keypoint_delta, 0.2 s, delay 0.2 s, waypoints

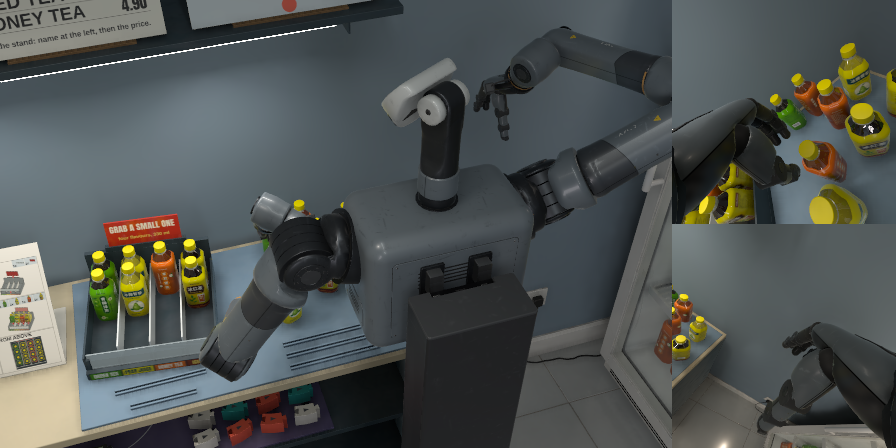R 315 979 1448, 0 100 0, -28 0 96, 96, tips 17 -13 122, 29 106 123, 6 107 125, -18 107 121. L -180 1289 1396, 0 100 1, 21 1 -98, 40, tips 17 -19 123, 26 -75 124, 6 -75 125, -13 -41 67. Camera 1476, -2 66 75, 100 3 0

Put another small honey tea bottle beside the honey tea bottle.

R500501500501499500499500499t500500500 L526502504500500495499500504t500500500i500501500m500500500r500500500
